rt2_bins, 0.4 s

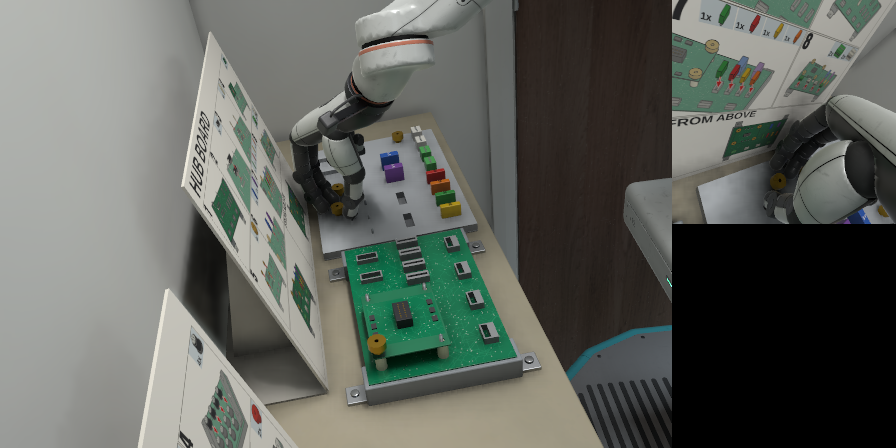R 633 -22 22, 0 0 -100, 73 -68 0, 26, tips 21 43 176, 33 90 178, 8 90 178, -14 57 94, -31 56 84. Camera 528 809 561, 11 -82 -57, -99 -2 -17

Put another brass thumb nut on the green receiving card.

0 128 128 128 128 128 128 221 129 131 128 128 124 128 128 124 128 128 128 128 128 128 128
